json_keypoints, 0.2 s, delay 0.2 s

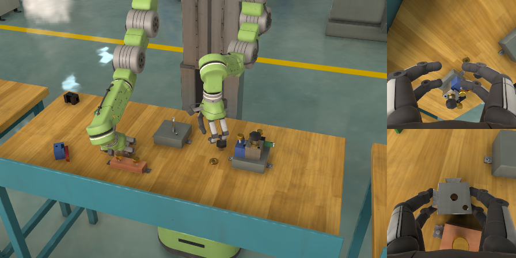R 430 -197 32, -65 -14 -74, -21 98 0, 61, tips 18 -39 147, 18 39 147, -18 39 147, -18 -38 147. L 449 169 173, 0 0 -100, -75 -66 0, 33, tips 18 25 131, 18 -25 130, -18 -25 130, -18 25 130. Base. Camera 1528 488 991, -77 -28 -57, -32 95 -2
{"right": {"points": [508.3, -180.2, 121.9, 438.8, -237.2, 32.5, 421.4, -157.6, 32.5], "thumb": [18.0, -38.5, 147.1], "index": [18.4, 39.0, 147.3], "middle": [-18.4, 38.9, 147.3], "ring": [-18.4, -38.2, 147.0]}, "left": {"points": [448.9, 168.8, 293.4, 429.0, 151.0, 173.5, 469.0, 186.1, 173.4], "thumb": [18.4, 24.6, 130.7], "index": [18.4, -24.6, 130.4], "middle": [-18.4, -24.6, 130.4], "ring": [-18.4, 24.6, 130.4]}, "base": [0.0, 0.0, 0.000]}

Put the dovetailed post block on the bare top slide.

{"right": {"points": [508.1, -180.1, 121.2, 436.7, -228.1, 31.8, 423.2, -166.4, 31.7], "thumb": [18.0, 1.1, 132.7], "index": [18.4, -13.3, 124.0], "middle": [-18.4, -13.3, 124.0], "ring": [-18.4, 14.1, 123.9]}, "left": {"points": [449.1, 169.2, 293.2, 429.1, 151.2, 173.3, 469.1, 186.5, 173.2], "thumb": [18.4, 24.8, 131.0], "index": [18.4, -23.9, 130.7], "middle": [-18.4, -23.9, 130.7], "ring": [-18.4, 23.9, 130.7]}, "base": [0.1, 0.0, 0.000]}
